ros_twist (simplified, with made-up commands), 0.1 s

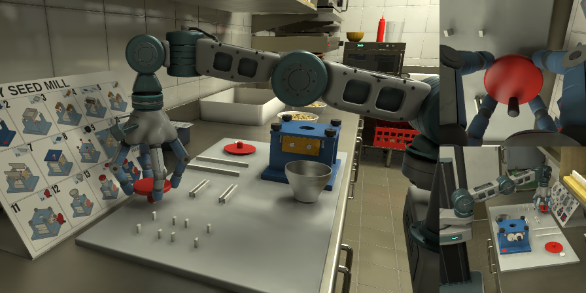R -50 679 909, 0 0 -100, 69 72 0, 72, tips 0 -45 156, 47 0 157, 0 46 157, -44 0 157. Base. Camera -606 290 1199, 88 38 -30, 40 -92 1

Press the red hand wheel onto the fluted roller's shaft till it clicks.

twist: {linear: {x: -0.068, y: -0.116, z: 0.056}, angular: {x: -0.01, y: 0.03, z: -0.07}}
gripper: {position: 0.057}
thumb: {thumb_x: 0.000, thumb_y: 0.000, thumb_z: 0.000}
index: {index_x: 0.000, index_y: 0.000, index_z: 0.000}
middle: {middle_x: 0.000, middle_y: 0.000, middle_z: 0.000}
ring: {ring_x: 0.000, ring_y: 0.000, ring_z: 0.000}
cmd_vel: {linear: {x: 0.000, y: 0.000}, angular: {z: 0.00}}
